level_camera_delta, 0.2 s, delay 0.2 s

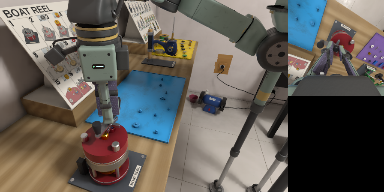R -72 223 278, 0 100 0, 13 0 -99, 16. Camera 387, 1 55 84, 100 -1 0

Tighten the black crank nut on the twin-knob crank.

R500500500500603500484
